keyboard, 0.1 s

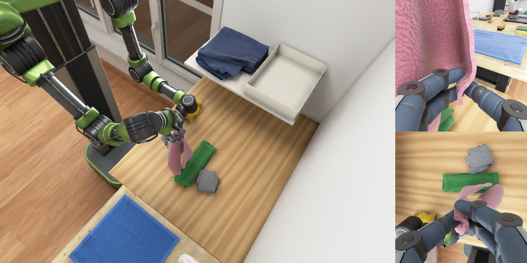R -29 819 481, 35 93 13, -47 30 -83, 0, tips 0 -5 145, 12 1 145, -12 5 147. L -71 1040 542, -5 21 -98, -99 8 7, 0, tips 0 6 145, 12 -4 147, -12 -2 147. Base. Camera 1241, 4 85 52, 100 -5 0

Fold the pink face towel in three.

R> a3 f1 w1 e2 j1 L> d4 r3 w9 i1 q1 l3
